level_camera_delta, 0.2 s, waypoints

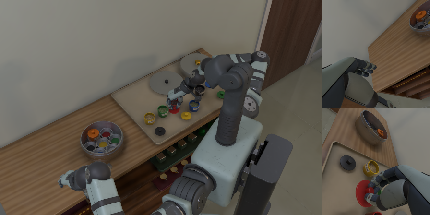R 63 1213 1126, 0 100 0, -100 0 -2, 8, tips 13 29 104, 20 51 105, 6 48 105, -9 34 51. L -284 1069 615, 0 100 -1, 82 -1 -58, 81, tips 13 10 103, 18 -89 104, 3 -89 105, -11 -90 102. Base. Camera 1310, 0 73 68, 100 0 0

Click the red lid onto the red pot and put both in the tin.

R504498535500517500492t500509497i499495498m499495497r500500499 L500500501
